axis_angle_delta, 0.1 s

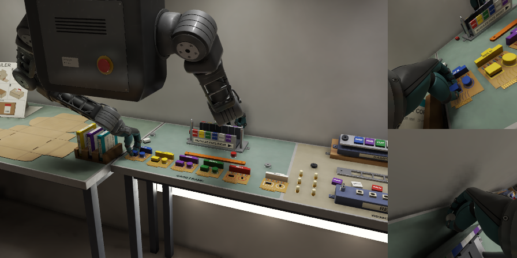R 644 -226 34, 0 0 -100, 63 -78 1, 16, tips 15 30 124, 24 59 125, 7 62 125, -10 43 56. L 310 117 20, 10 -1 -99, -99 7 -11, 18, tips 16 -29 124, 23 -63 126, 6 -61 125, -10 -43 56. Base. Camera -816 -567 650, 87 32 -38, 35 -94 0

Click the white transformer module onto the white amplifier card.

right position: -0.9 -0.7 4.4; rotation: 0.00 0.00 1.00 4.6; gripper: 0.1; thumb: 0.2 1.6 -0.5; index: -0.2 -0.9 -0.3; middle: 0.0 -0.8 -0.3; ring: 0.0 -0.1 0.0
left position: -0.1 0.0 1.5; rotation: 0.17 0.98 0.07 0.2; gripper: 3.6; thumb: -0.1 0.8 0.1; index: 0.0 -1.1 -0.1; middle: 0.0 -1.2 0.0; ring: 0.0 0.1 0.4
base: 0.0 0.0 0.0
